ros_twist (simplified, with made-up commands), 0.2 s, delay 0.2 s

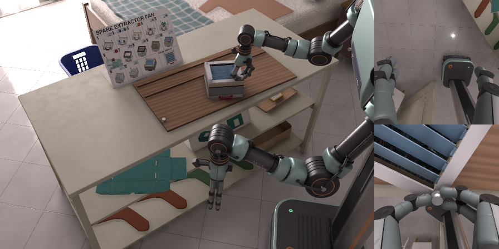R 496 -368 116, 1 0 -100, -67 -74 -1, 12, tips 0 -16 129, 12 13 130, -12 14 131. L 512 318 192, 0 0 -100, 0 -100 0, 126, tips 0 75 145, 12 -74 147, -12 -74 147. Base. Camera 450 1028 1214, 15 -68 -71, -98 -20 -2

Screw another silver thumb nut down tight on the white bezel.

right_twist: {linear: {x: 0.000, y: 0.004, z: 0.000}, angular: {x: 0.01, y: 0.02, z: -1.00}}
right_gripper: {position: 0.015}
right_thumb: {thumb_x: 0.000, thumb_y: -0.021, thumb_z: 0.006}
right_index: {index_x: 0.000, index_y: 0.015, index_z: 0.005}
right_middle: {middle_x: 0.000, middle_y: 0.021, middle_z: 0.005}
left_twist: {linear: {x: 0.000, y: 0.000, z: 0.000}, angular: {x: 0.00, y: 0.00, z: 0.00}}
left_gripper: {position: 0.126}
left_thumb: {thumb_x: 0.000, thumb_y: 0.000, thumb_z: 0.000}
left_index: {index_x: 0.000, index_y: 0.000, index_z: 0.000}
left_middle: {middle_x: 0.000, middle_y: 0.000, middle_z: 0.000}
cmd_vel: {linear: {x: 0.000, y: 0.000}, angular: {z: 0.00}}
